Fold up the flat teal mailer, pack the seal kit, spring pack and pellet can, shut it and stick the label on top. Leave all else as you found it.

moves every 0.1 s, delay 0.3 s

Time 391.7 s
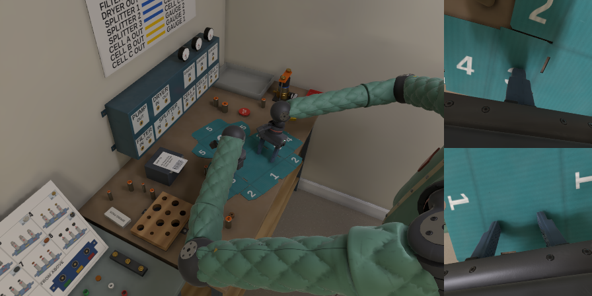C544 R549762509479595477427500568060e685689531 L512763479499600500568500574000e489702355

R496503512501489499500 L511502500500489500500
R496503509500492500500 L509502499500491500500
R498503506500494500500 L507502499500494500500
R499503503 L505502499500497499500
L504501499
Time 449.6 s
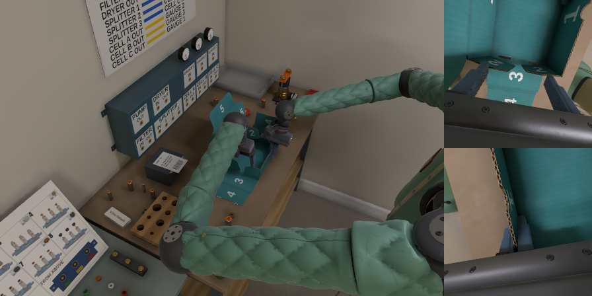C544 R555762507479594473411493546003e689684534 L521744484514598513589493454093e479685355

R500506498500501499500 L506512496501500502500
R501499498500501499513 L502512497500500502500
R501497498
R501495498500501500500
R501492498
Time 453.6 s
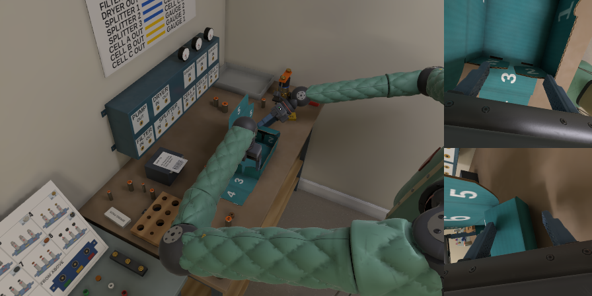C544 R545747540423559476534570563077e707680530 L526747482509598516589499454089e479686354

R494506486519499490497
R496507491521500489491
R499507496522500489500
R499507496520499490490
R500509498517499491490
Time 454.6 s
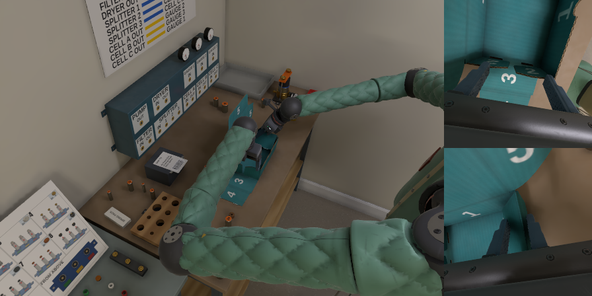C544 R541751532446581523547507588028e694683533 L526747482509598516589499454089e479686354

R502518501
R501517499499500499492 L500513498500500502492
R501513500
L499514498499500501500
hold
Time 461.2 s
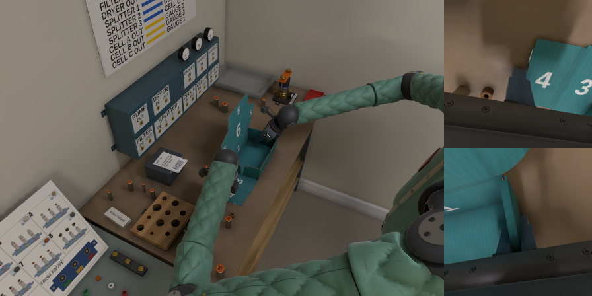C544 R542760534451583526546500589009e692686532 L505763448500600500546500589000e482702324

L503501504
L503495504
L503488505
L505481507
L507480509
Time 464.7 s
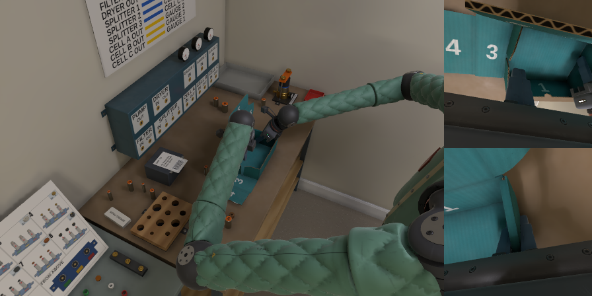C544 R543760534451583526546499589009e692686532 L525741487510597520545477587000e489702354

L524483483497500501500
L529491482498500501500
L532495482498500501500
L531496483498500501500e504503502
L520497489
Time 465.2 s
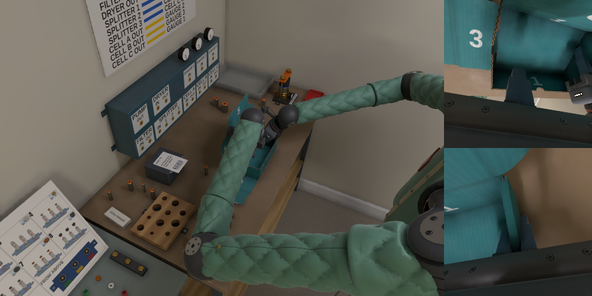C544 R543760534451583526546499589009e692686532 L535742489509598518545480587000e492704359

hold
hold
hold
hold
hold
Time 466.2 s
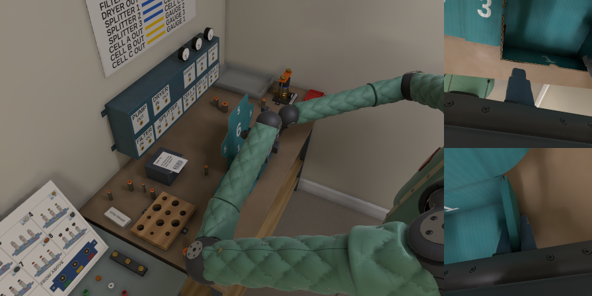C544 R543760534451583526546500589009e692686532 L544740480508598516545483588000e493706357

L457503463499500501500e483489460
L457507464498500501500e486490462
L459511464497500501500
L461516466497500502500
L466522472497500502500
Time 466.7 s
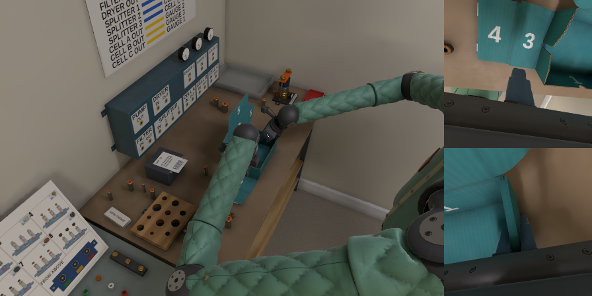C544 R543760534451583526546499589009e692686532 L522741462507599514545484588000e483702337

L478530482
L491534492
R501512498 L499529497
R501514498 L500519499e503505502
L501513501
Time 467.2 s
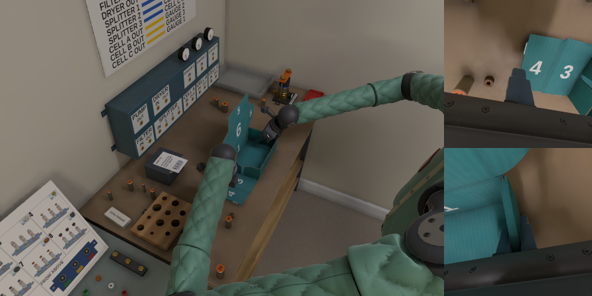C544 R543760534451583526546499589009e692686532 L505754449505599509546489588000e480700320

L501509502
L504505505
L505501509
L505500508501500499500
L504498506503501499500
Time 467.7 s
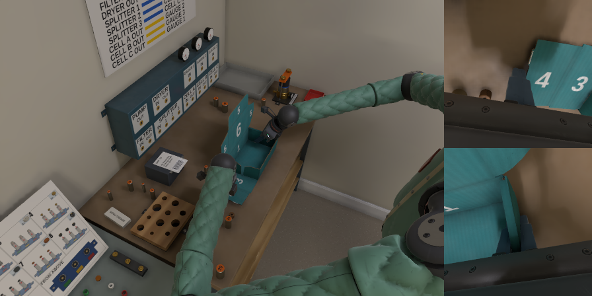C544 R543760534451583526546499589009e692686532 L505763449505599509545490589000e483704319

L504495505504501498500
L504491506505500497500
L505488508506500497500
L506486509506500498500
L507486512505500498500
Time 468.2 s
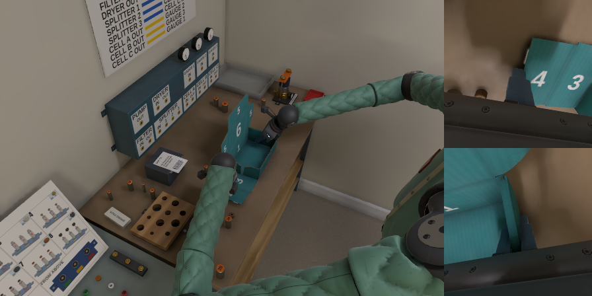C544 R543760534451583526546499589009e692686532 L506762451506599511545487588000e483704321

L508488514504500498500
L508493512
hold
hold
hold
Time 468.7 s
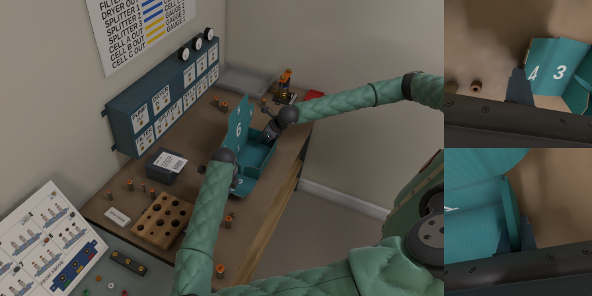C544 R543760534451583526546499589009e692686532 L507755454509598517545481587000e483704320

hold
L500498499
hold
hold
R501513498 L501496502500501500500
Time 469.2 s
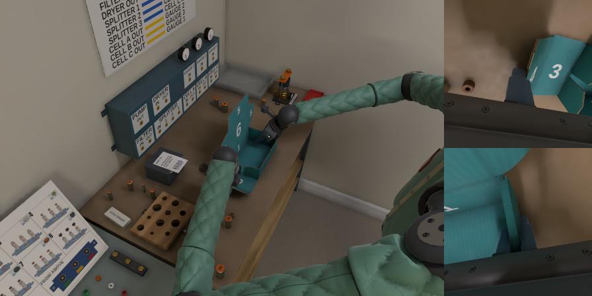C544 R543760534451583526546499589009e692686532 L509756456509598518545480587000e483705322

R501512498 L502492505499501501500
L503488508497500502500
L505485510495500502500
L507483514496500502500e497491527
L509481516
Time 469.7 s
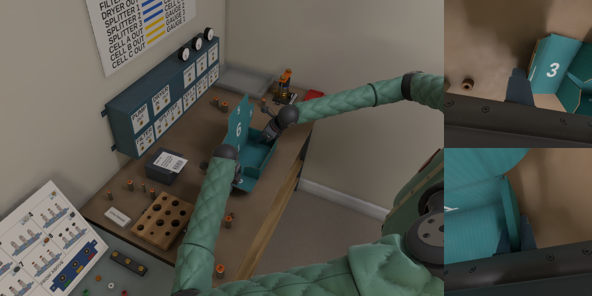C544 R543760534451583526546499589009e692686532 L509754457509598517545481587000e483704323

L510480519
L511481522
L512484523501500499500
L513486523502500499500
L514489526503500499500
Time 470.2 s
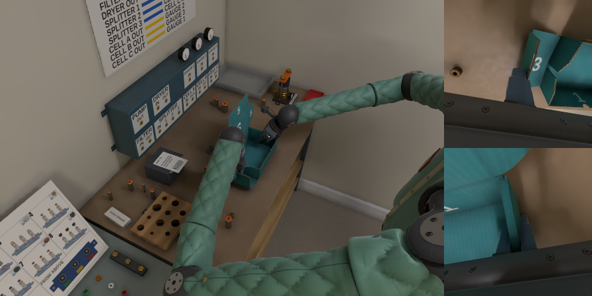C544 R543760534451583526546499589009e692686532 L514745466506599513546486588000e482700335

L515492530504500498500e508500528
L517500532505500498500
L518508534506500497500
L516517530
L514522524
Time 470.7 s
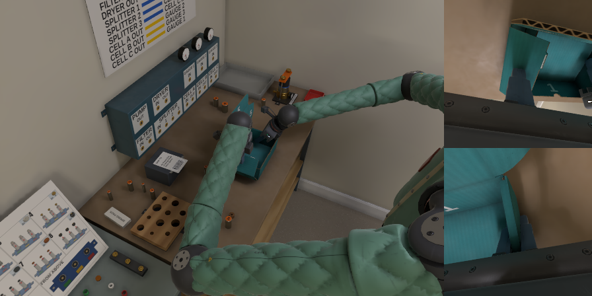C544 R543760534451583526546499589009e692686532 L522739481509598517545481587000e485700349

L514508509499500501500
L517489493497500502500
L523483483e498496502
L529490481498500501500
L532495481
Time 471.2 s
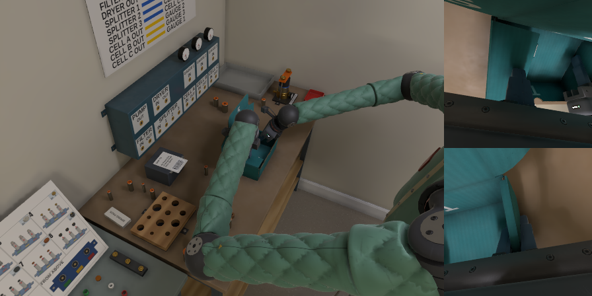C544 R543760534451583526546499589009e692686532 L530744492510598520545478587000e493704360

L532496482498500500500
L522498487
L509499494499501500500
L500499499
hold
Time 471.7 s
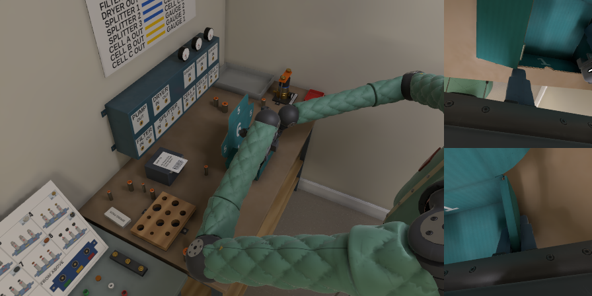C544 R543760534451583526546499589009e692686532 L546740483508598516545482587000e493705359

hold
hold
L502492493505498504540
L503486486510496509540
L495485476513495512539e488498472
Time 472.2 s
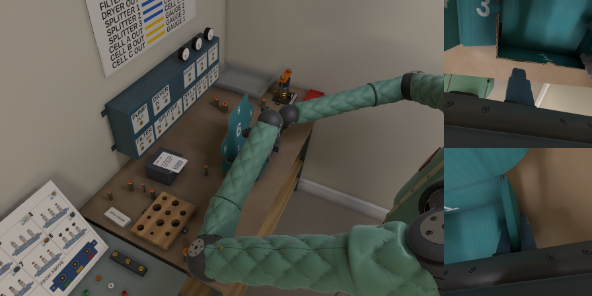C544 R543760534451583526546499589009e692686532 L546740482508598516546482587000e494706359

L484486468515494513500e484497459
L473488462515494512500e484498448
L467491459513495512500e486497442
L464494458513495512500e489496439
L463495462513495512500e492495440
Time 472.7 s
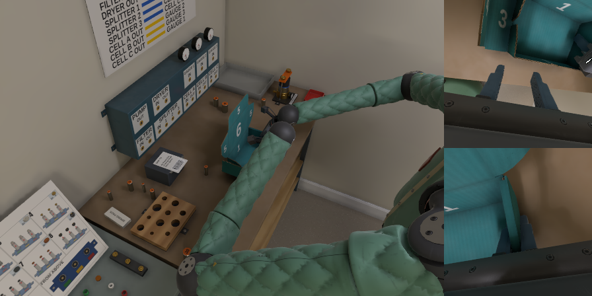C544 R543760534451583526546499589009e691686532 L542734471488592537543471586045e488705346

L458500474511495510500e495494450
L456506491508496507500e497494467
L458512508505498504500e497495487
L464514521
L471513522
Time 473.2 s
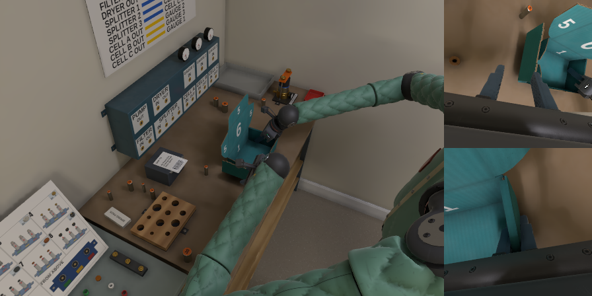C544 R543760534451583526546499589009e692686532 L520732454467577554542460582045e482703314

L481511518501500500517
L496512519509500496500e507511503
L509515523517500492532e516522497
L513516526518500491500
L515516527517500492500
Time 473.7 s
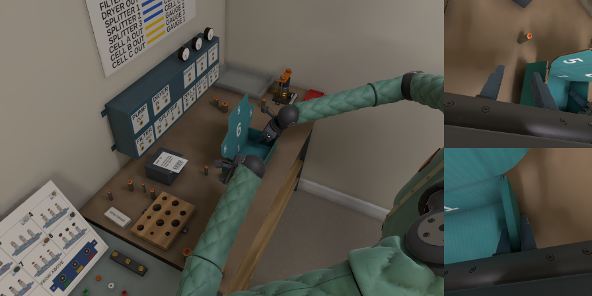C544 R543760534451583526546499589009e692686532 L505739464465574558541457580046e482702313

L516511529513500494500e520525512
L516505529508500496485e514516522
L515496528501500500500
L513493524494500503477
L511496520488501506500
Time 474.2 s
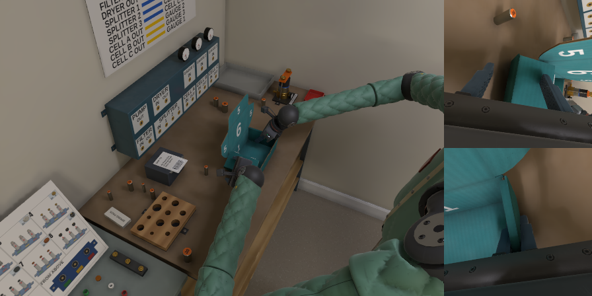C544 R543760534451583526546499589009e692686532 L512747479475559577533431564077e492715314

L509502515484501508497e493486545
L506504510481500509500e493483546
L504506506479500510494e495482547
L502507503479500510500e497483543
L502507502480500510490e500485541
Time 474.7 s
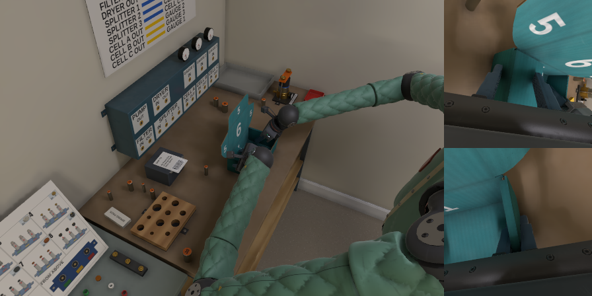C544 R543760534451583526546499589009e692686532 L518747491469569565539447575052e493714334

L501509499482500508490e502488533
L501510499486500506490
L500512497488500505500
L500514497491501503490
L499514496495501501500
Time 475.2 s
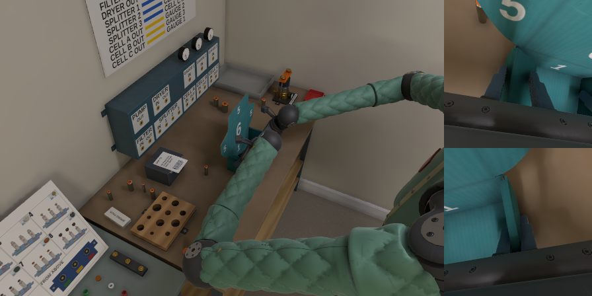C544 R543760534452583527547499588009e692686532 L518750490453581536545487588031e491705355

L500516497499500500490
L500517496
L500516498501500499492
L500512498500500499494
L500510500e502501502
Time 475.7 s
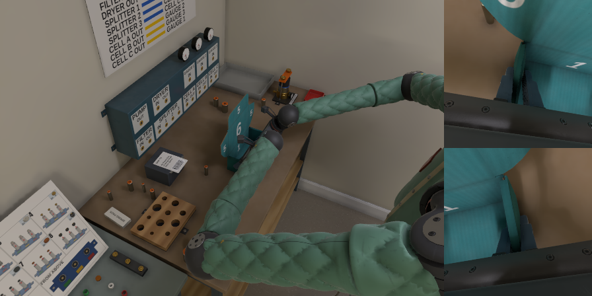C544 R543760534452583527547499588009e691686532 L517755489448581526546500589015e492704360

hold
hold
hold
hold
hold
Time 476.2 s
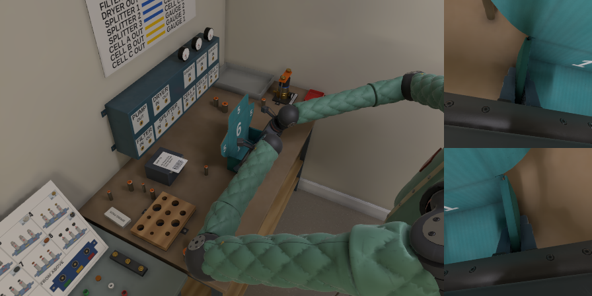C544 R543760534452583527547499588009e691686532 L517757488449582526546501589010e493704360

hold
L500505498
L499506497
L499508496
L500509496
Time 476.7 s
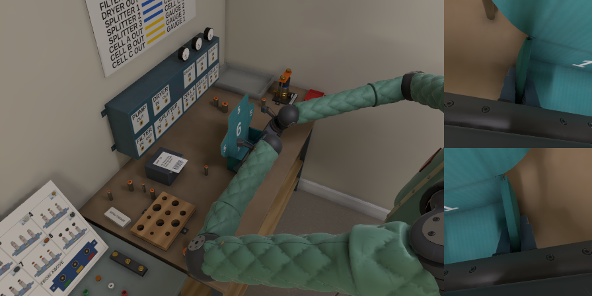C544 R543760534452583527547499588009e691686532 L517758488449582526546500589009e493704360

L500510496
L500511496
L500512495
L500513495
L500514495
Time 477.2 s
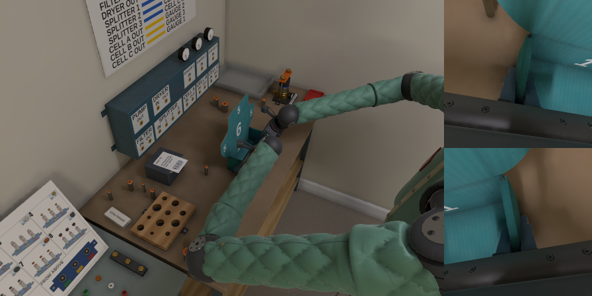C544 R543760534452583527547499588009e691686532 L517759488449581527546500589010e493705359

hold
L499512495
hold
hold
R500506498 L499505497
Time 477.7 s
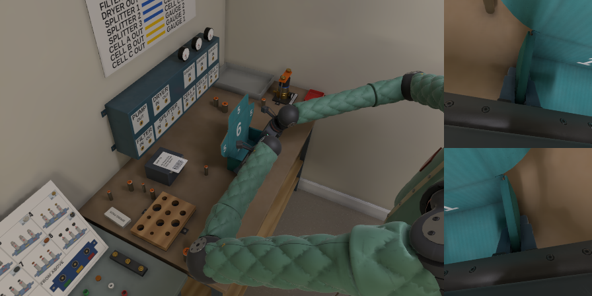C544 R543760534452583527547499588009e691686532 L517760488450583526546500589010e493706359

R500500499501499503507 L499500499501500502506
R497497501 L498497499
R495494503501499503515 L497494498502500502515e498496502
R497494502 L499492497
R500492500500499502510 L500491498501500501510
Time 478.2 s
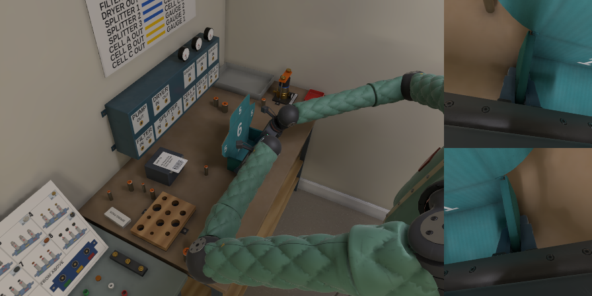C544 R543760534452584526547499588009e692686532 L518760488451583526546500589010e493706359

R501488497 L501488500
R500484496 L502485501
R502482495 L505482499
R506480495 L507479495e498494506
R512470495 L512468491e494490504
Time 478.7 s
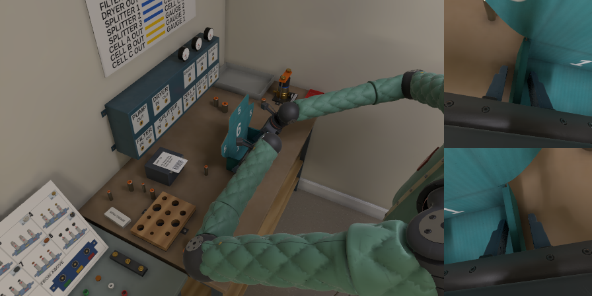C544 R542756535449582526546500589034e692685532 L517756488449582527546500589035e492704358

R518462497500500499500 L512460484e492489500
R528468512499496495500 L500467466499500498500e486491479
R535480530498492490536 L484482448497501496500e481493456
R537492542496490488500 L474494440497502495500e480493442
R538500548496490487500 L471500437497502495500e481491437
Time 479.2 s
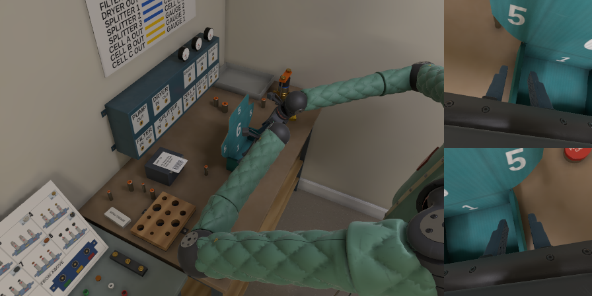C544 R548741534450583525545500589034e698677534 L521739483450582527546499589035e489700359

R539503550496490487500 L470502438497501495500e485490436
R539502550496490487500 L471501439497501495500e488488436
R541501551497489487500 L470501437497502495500e490484433
R538501546497490488500 L469501439497502495526e493482434
R528500534498493491500 L463500445497502495500e497479442
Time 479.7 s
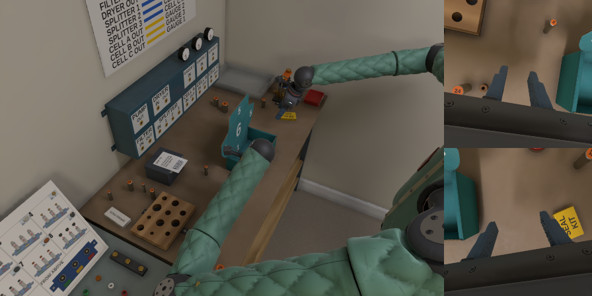C544 R569738558467594511527498596070e709660537 L506737450458588524549500587035e478695327

R517500522499495494500 L456501453496502495500e498477449
R509500511 L445501469496502495500e497478466
R503500502 L439502488497501495500e495482487
R500500500500500499500 L435501501497501495500e493486502
L433500507498501495500e493491512
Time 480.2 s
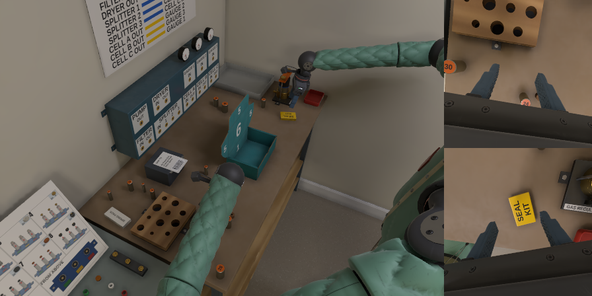C544 R585739578482598502513500599070e712654537 L485738422467593519553501585061e474683290

L435501509498502496500e493493518
L434500508498502496500e492493523
L436499508498501496500e492495528
L435499509498501496500e493497533
L437500509498502497500e493497537
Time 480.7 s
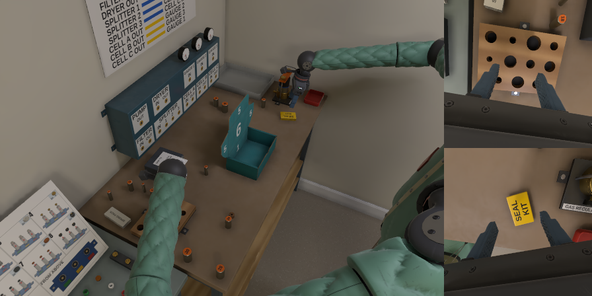C544 R585740578483599502513500599070e711655538 L449739425477596515555500583061e470675289

L441501508498502497500e494498540
L452501505498501498500e496499536
L469499503499500499500e497499529
L486498501499500500500
L497498499
